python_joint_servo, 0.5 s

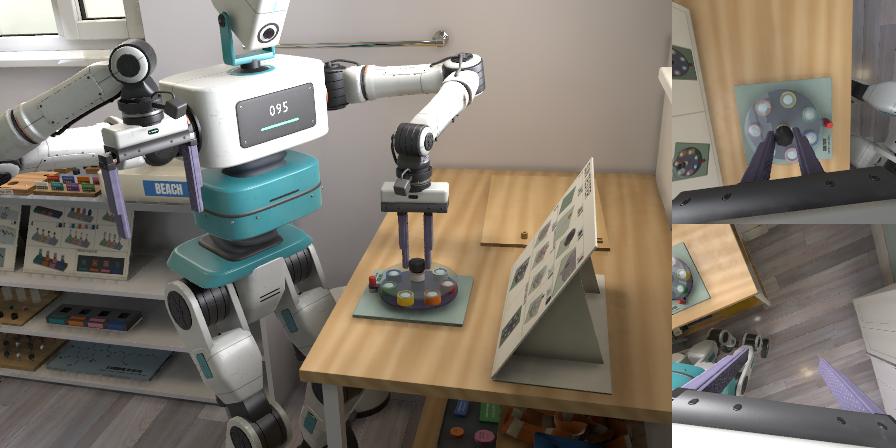R joints 170 83 -131 128 -58 115 -132, 261 -358 304, 0 0 -100, 0 -100 0, 128. L joints 96 31 -103 107 -88 79 -161, 416 105 87, 0 1 -100, -83 -55 0, 33. Torso joints 332. Base. Camera 1286 -889 748, -68 61 -40, 69 72 -7
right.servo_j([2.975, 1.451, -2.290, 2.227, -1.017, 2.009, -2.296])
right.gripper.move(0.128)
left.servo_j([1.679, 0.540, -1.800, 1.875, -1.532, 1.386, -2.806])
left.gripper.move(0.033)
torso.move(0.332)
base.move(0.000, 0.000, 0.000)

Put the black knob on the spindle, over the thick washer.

left.servo_j([1.679, 0.542, -1.800, 1.878, -1.534, 1.385, -2.805])
left.gripper.move(0.043)
